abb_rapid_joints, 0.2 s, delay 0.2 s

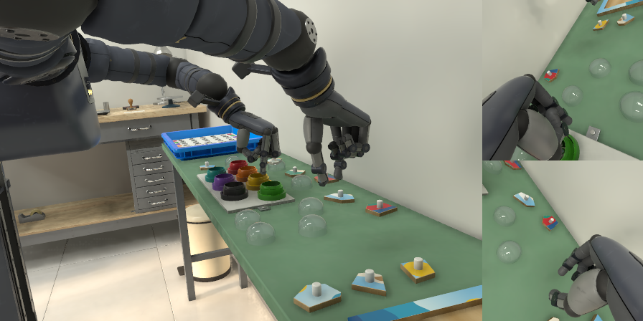R joints 107 82 -115 122 75 -47 20, 471 -310 137, 0 0 -100, 91 42 0, 12, tips 15 28 124, 15 66 125, 7 44 74, -10 41 66, -21 39 60. L joints 79 31 -97 118 41 -50 60, 457 -42 89, 4 -17 -98, -71 69 -14, 0, tips 21 -44 80, 18 -47 124, 6 -43 74, -10 -40 66, -22 -39 60. Torso joints 665. Base. Camera 179 -829 301, 27 94 -22, 95 -30 -8
T_ROB_R: MoveAbsJ [107.3,81.8,-115.0,122.2,75.5,-46.9,20.5], vmax, fine, tool0;
T_ROB_R: g_MoveTo 12.2;
T_ROB_R: Set_thumb [14.9,27.6,124.2];
T_ROB_R: Set_index [15.0,65.9,125.5];
T_ROB_R: Set_middle [6.7,43.7,74.3];
T_ROB_R: Set_ring [-10.0,40.6,66.3];
T_ROB_R: Set_little [-21.1,38.9,59.7];
T_ROB_L: MoveAbsJ [79.2,31.5,-97.5,118.0,40.7,-49.6,60.3], vmax, fine, tool0;
T_ROB_L: g_MoveTo 0.0;
T_ROB_L: Set_thumb [21.2,-44.2,80.2];
T_ROB_L: Set_index [17.6,-47.4,124.4];
T_ROB_L: Set_middle [6.0,-43.5,74.2];
T_ROB_L: Set_ring [-9.6,-40.3,66.2];
T_ROB_L: Set_little [-22.4,-38.6,59.9];
Set_torso [664.6];
Set_base [0.0,0.0,0.0];

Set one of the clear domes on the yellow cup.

T_ROB_R: g_MoveTo 12.7;
T_ROB_R: Set_thumb [15.2,27.9,124.6];
T_ROB_R: Set_index [15.0,66.0,125.4];
T_ROB_R: Set_middle [6.6,43.7,74.5];
T_ROB_R: Set_ring [-10.1,40.7,66.5];
T_ROB_R: Set_little [-20.8,38.8,59.6];
T_ROB_L: MoveAbsJ [80.1,28.6,-96.7,118.7,41.4,-54.3,62.6], vmax, fine, tool0;
T_ROB_L: Set_thumb [21.6,-43.8,80.7];
T_ROB_L: Set_index [17.4,-48.4,125.0];
T_ROB_L: Set_middle [6.0,-43.3,74.4];
T_ROB_L: Set_ring [-9.6,-40.3,66.1];
T_ROB_L: Set_little [-22.1,-38.6,60.1];
